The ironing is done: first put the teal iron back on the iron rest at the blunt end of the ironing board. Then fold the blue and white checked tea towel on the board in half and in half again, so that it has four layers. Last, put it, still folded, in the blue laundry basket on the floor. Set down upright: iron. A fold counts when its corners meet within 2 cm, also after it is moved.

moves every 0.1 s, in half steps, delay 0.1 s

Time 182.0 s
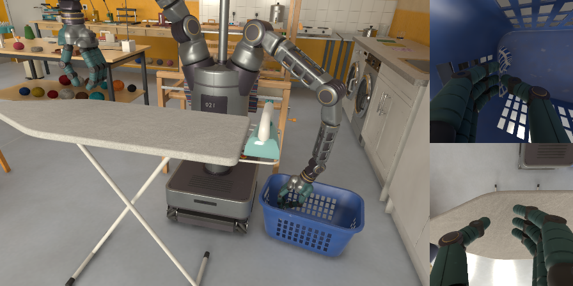C528 R362589562500600500597500476059t500455732i537542735m500543735r463543735e398447651 L618793611464592516583540462001t500513730i537485735m500483733r463485735e641601583

L480502510
hold
hold
hold
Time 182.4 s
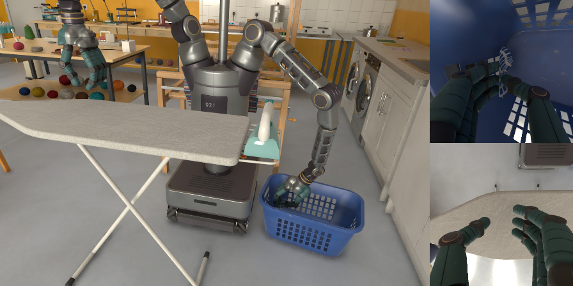C528 R362589562501600500597500476059t500455732i537542735m500543735r463543735e398447651 L614793613459589519581545462001t500513730i537485735m500483733r463485735e636606582

hold
hold
hold
hold
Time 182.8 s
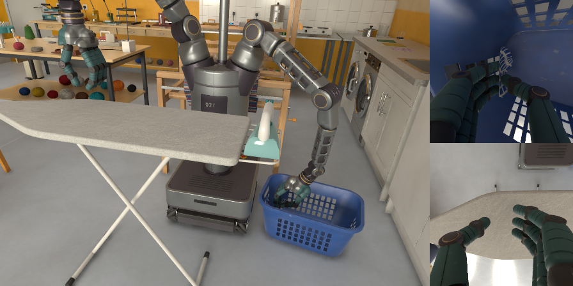C528 R362589562501600501597499476059t500455732i537542735m500543735r463543735e398447651 L614793613459589519581545462001t500513730i537485735m500483733r463485735e636606582

hold
hold
hold
hold
